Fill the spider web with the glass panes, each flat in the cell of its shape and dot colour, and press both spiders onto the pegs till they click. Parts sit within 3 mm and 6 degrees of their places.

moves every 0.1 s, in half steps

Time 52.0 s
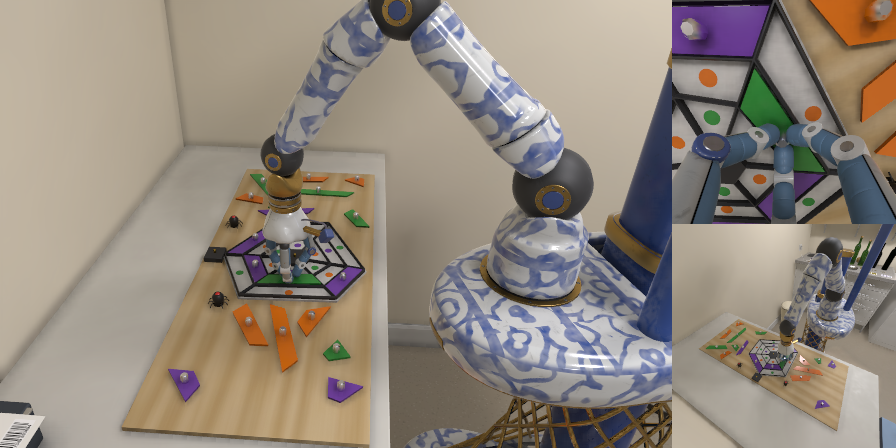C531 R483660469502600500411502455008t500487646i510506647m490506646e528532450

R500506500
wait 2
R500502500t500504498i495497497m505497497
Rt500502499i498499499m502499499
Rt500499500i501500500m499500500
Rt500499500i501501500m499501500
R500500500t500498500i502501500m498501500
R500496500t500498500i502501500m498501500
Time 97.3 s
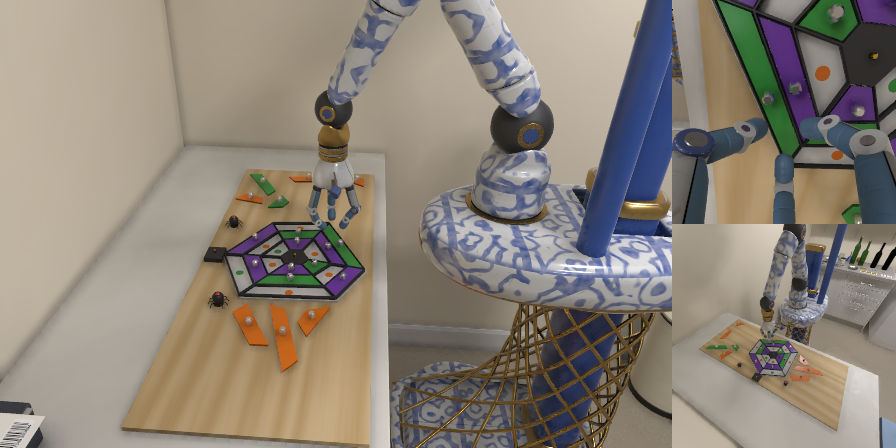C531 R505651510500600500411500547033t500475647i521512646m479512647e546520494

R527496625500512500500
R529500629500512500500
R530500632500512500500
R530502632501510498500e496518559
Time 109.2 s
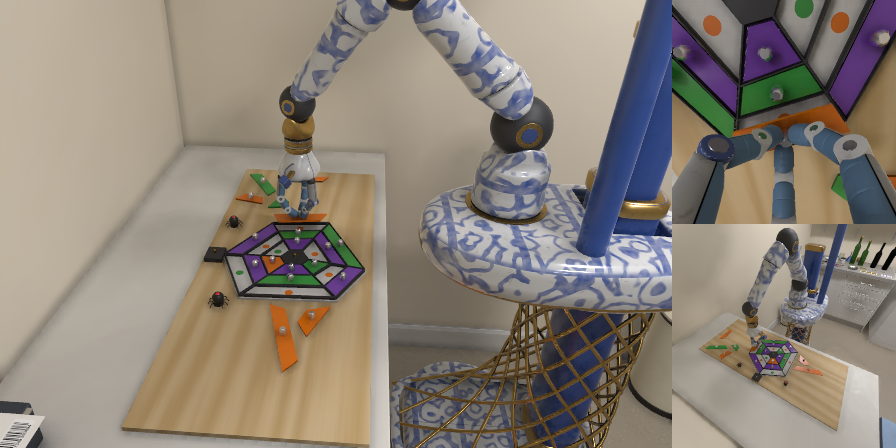C531 R486654520500600500430500572007t500490646i511507647m490506647e534530495

R500510500
R502520501500498500500
R502522501t500508496i489493493
R502522501
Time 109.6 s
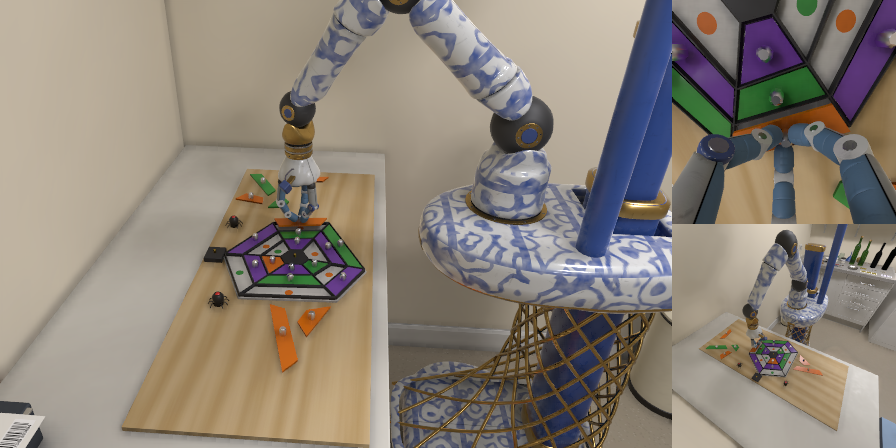C531 R486657520500600500430500571007t500490646i511506646m490506647e532531496

R500518500
R500512500
R500506500
hold
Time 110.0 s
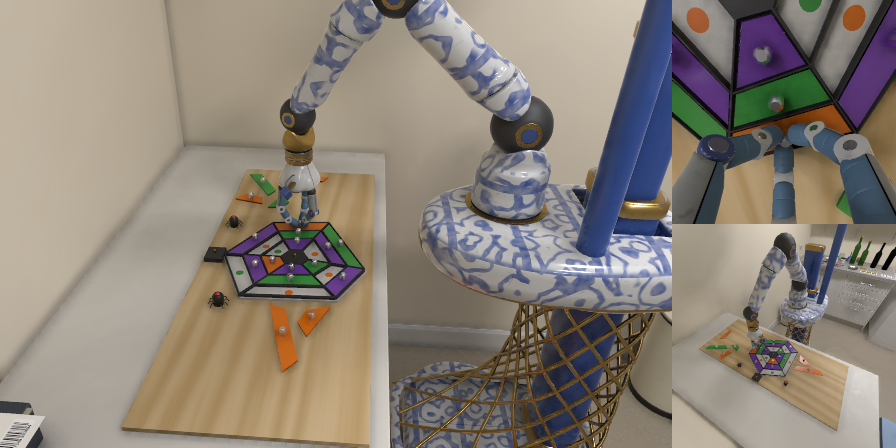C531 R486660520500600500430500571007t500489646i511506646m490506647e530533497

hold
R500500500t500506497i492495495m509495495
R500502500t500502499i497498499m503498499
Rt500499500i501500500m499500500
Rt500499500i501501500m499501500
R500500500t500498500i501501500m498501500
R500496500t500498500i502501500m498501500
R500488500t500494500i505503500m495503500
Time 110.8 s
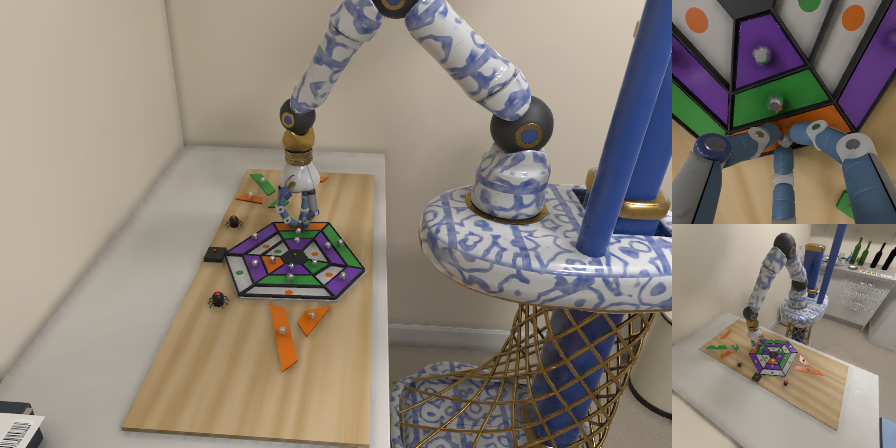C531 R486660520500600500430500571012t500487647i513507647m488507647e530533497

R502480501t500489500i509505500m491506500
R501470508i507504500
R502464523500504500500
R503468554500514500500
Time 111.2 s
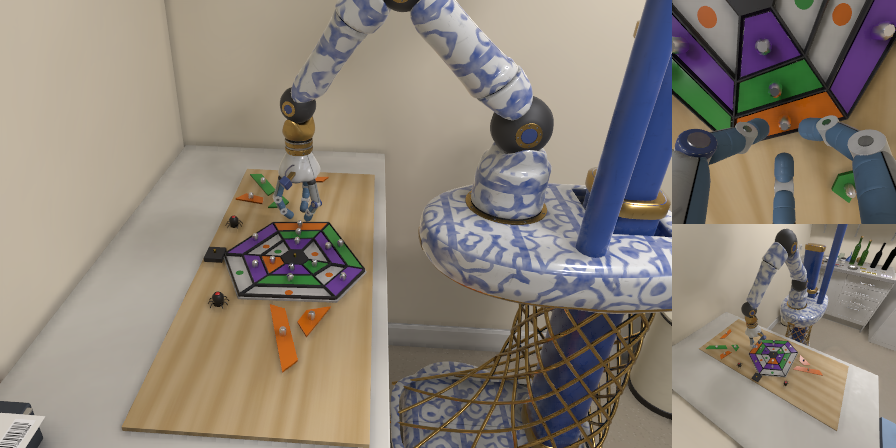C531 R486654523500600500430500572031t500476647i520512647m480512647e534530497

R502476584500520500500
R503486605500526500500
R505496615500528500500
R505502617500528500500
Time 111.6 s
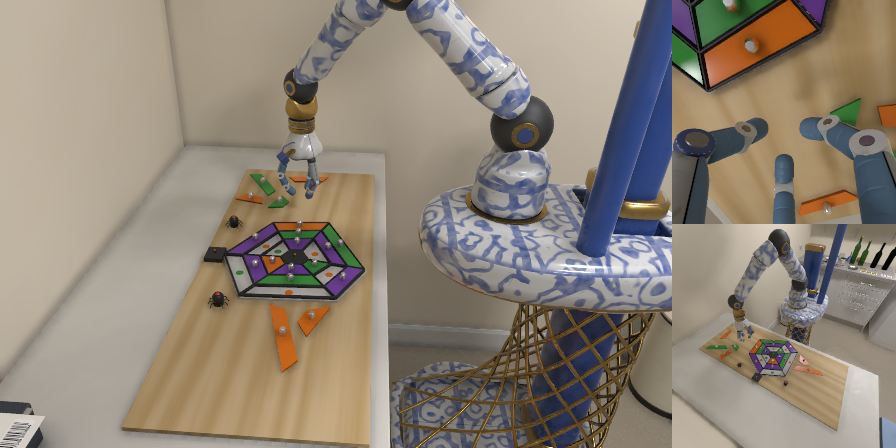C531 R487651544500600500445500583033t500476647i521512647m479513647e533532507

R504504622500530500500
R504506622500530500500
R504508619502528501500
R506508607502526501500
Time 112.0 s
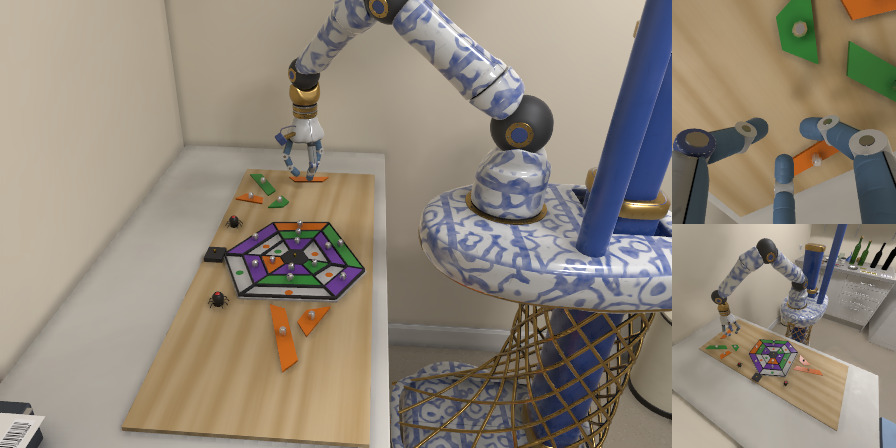C531 R488652571500600499465501594033t500476647i521512647m479513647e530541521

R504508591502524501500
R502508561502516501500
R502506532
R500502513502502501500
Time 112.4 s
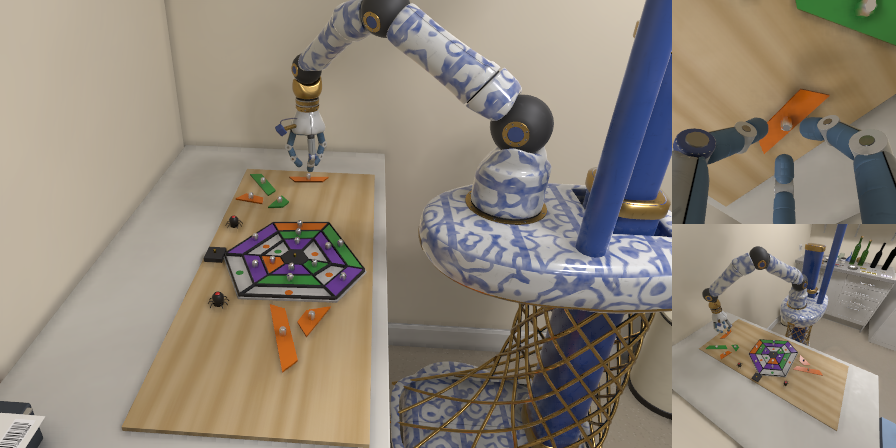C531 R489654585500600499476501597033t500476647i521512647m479513647e529548529

hold
hold
hold
R500512500t500505500i496498500m505497500
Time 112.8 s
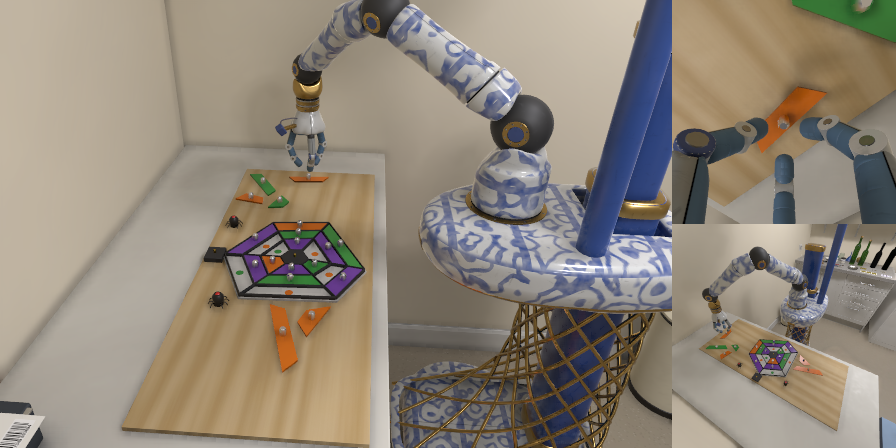C531 R489654585500600500477500597033t500476647i521512647m479513647e529548529

R501524498
R501528498t500505500i496498500m505497500
R501528498t500505500i495497500m506496499
R500522500t500505500m505497499
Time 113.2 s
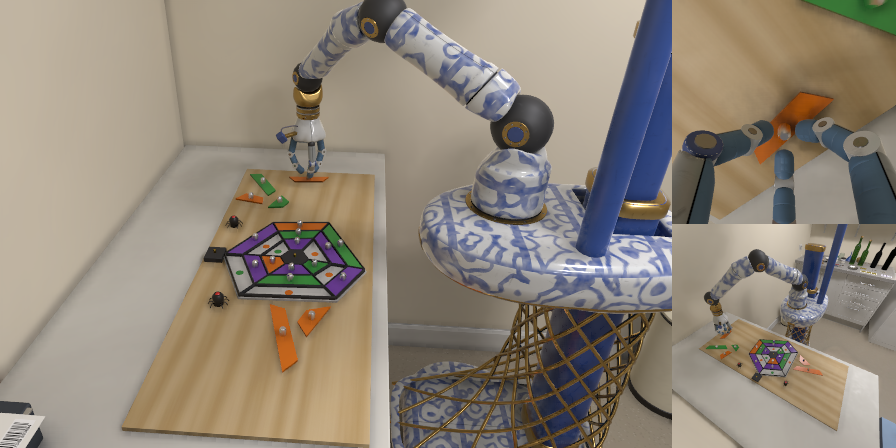C531 R489659585500600500477500597021t500482647i517510647m484509647e528551530

R500512500t500505500i495497500m505497500
Rt500505500i495497500m504497500
Rt500505500i495497500m504497500
R500500500t500505500i495497500m505497500
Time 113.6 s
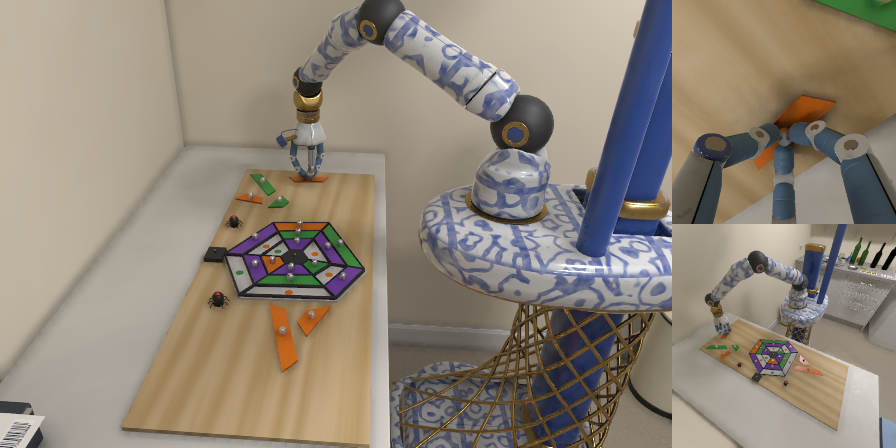C531 R489661585499600500477500597010t500487647i512507647m489506647e528552531

Rt500502499i497498498m503498498
R500500500t500505496i493496495m507496495
R500490500t500508495i489494493m511493493
R501478498t500509495i489494493m511493493
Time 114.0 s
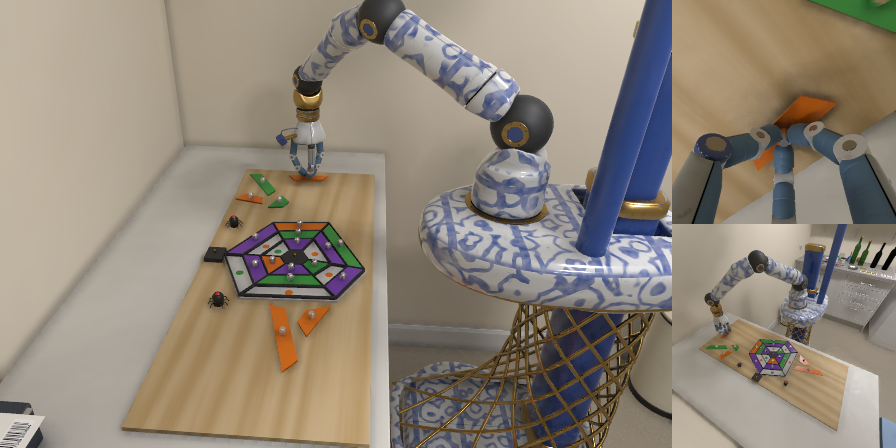C531 R489659585499600500477500597008t500488646i511506646m490506646e528551530

R498466490498498499500m511494494
R493458477498492499500i490494494
R487462443500482500500
R480472410500472500500
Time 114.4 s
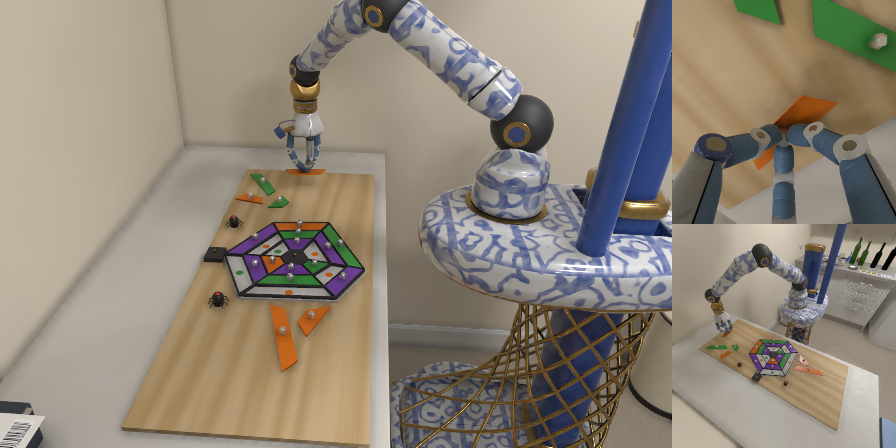C531 R487652576499600499467500595008t500488646i510506646m490506646e529545525

R472484388500464500500
R469494377500460500500e497468431
R468500371500458500500
R469500370498458499500
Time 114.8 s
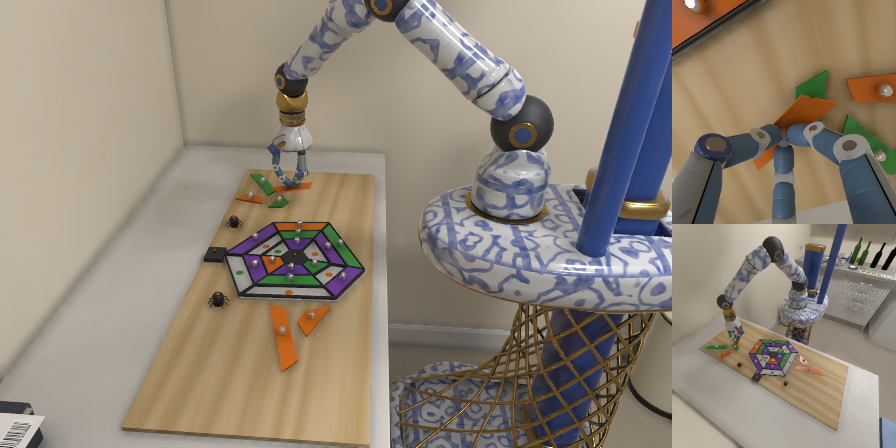C531 R480651549499600500440500580008t500488646i510506646m490506646e529537511

R468500371498458499500
R469502372500460500500
R468506371500460500500
R469508372498458499500
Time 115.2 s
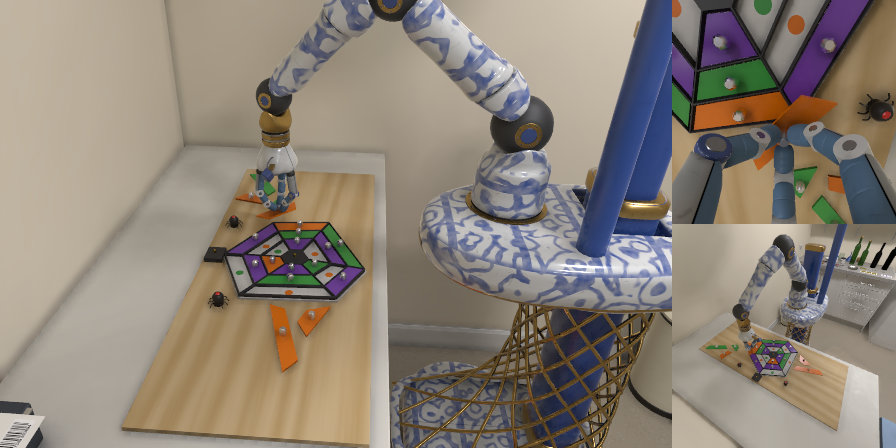C531 R473652520500600500418500557008t500488646i510506646m490506646e529534498

R472508385498462499500
R475508400500468500500
R483506432500480500500
R491504467499490502500
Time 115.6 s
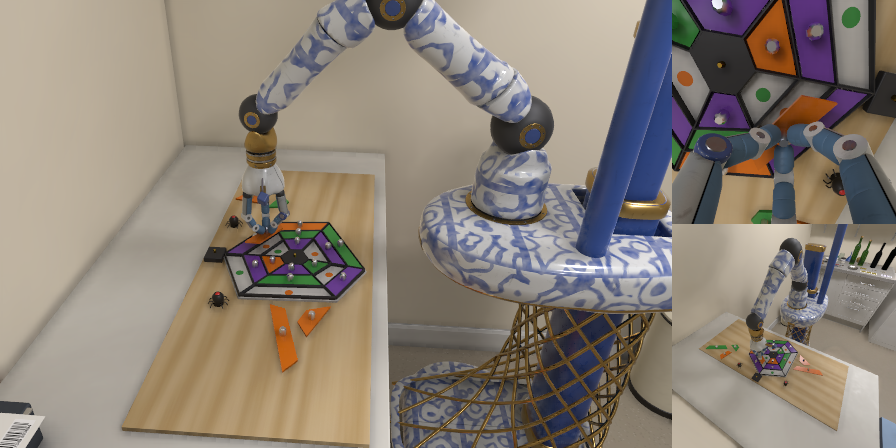C531 R468653501500600500408500539008t500488646i510506646m490506646e528536489

R496502489497496500500
hold
hold
hold
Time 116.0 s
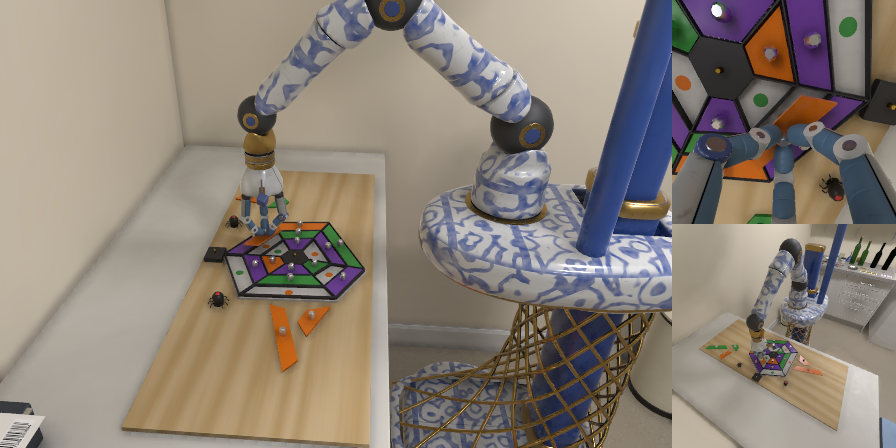C531 R468653501500600499408501539008t500488646i510506646m490506646e527536489

R502508501
R502520501
R502524501500498500500
R502522501i491494495m510493494
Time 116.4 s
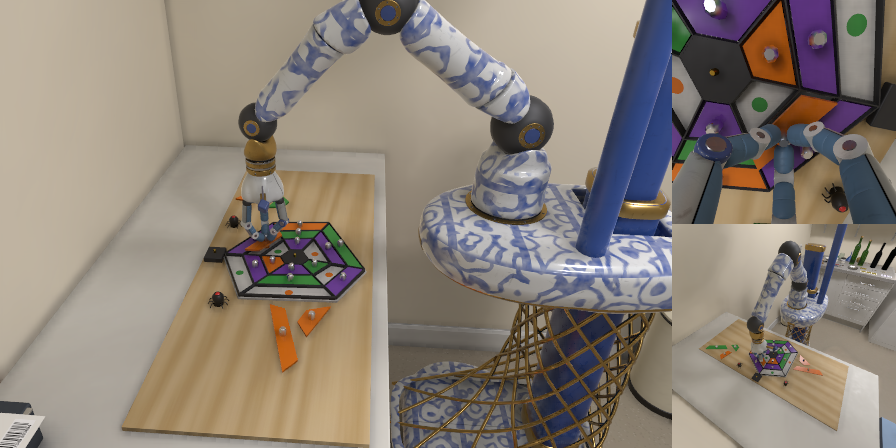C531 R468658501501600499407501538008t500488646i510506646m490506646e526538489

R500518500
R500514500
hold
hold
hold
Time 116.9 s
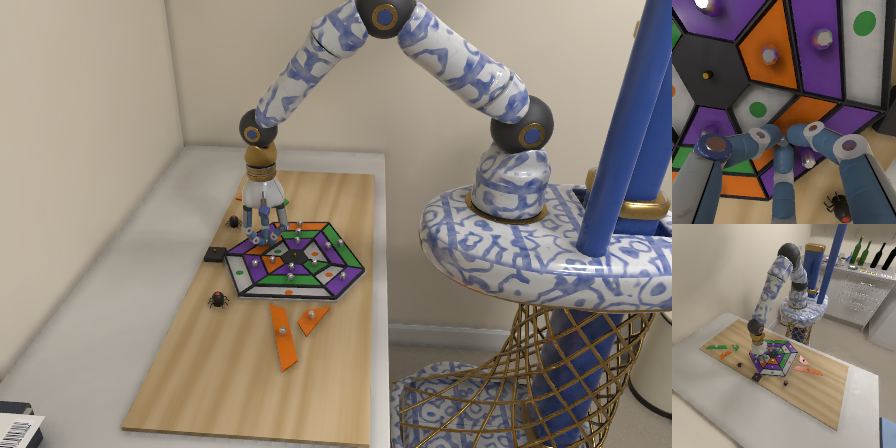C531 R468660501500600499407501538008t500488646i511506646m490506646e524540489

R500500500t500506497i493496496m508495495
R500502500t500502499i498498499m503498499
Rt500499500i501500500m499500500
Rt500499500i501501500m499501500
R500500500t500498500i502501500m498501500
R500496500t500498500i502501500m498501500
R500488500t500494500i505503500m494503500
R500480503t500490500i508505500m491505500
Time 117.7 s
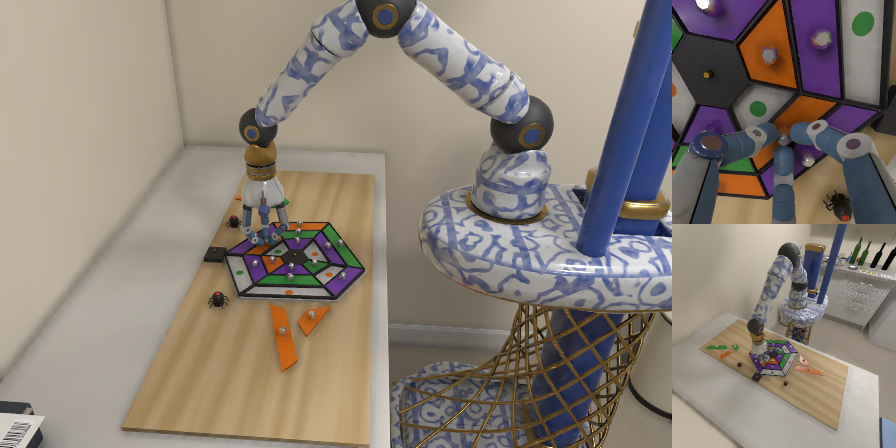C531 R468659501500600499407501538015t500484647i514508646m487507647e525539489

R501470508m492505500
R502464523
R504466552
R504476581i501501500
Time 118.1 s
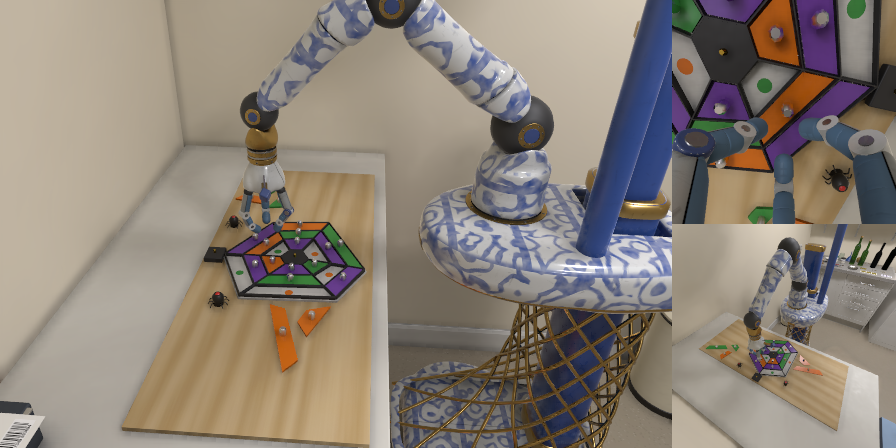C531 R469652507500600500407500538032t500476646i520512646m479512647e528536492

R505490602
R506500613
R508506617502502501500
R509508616
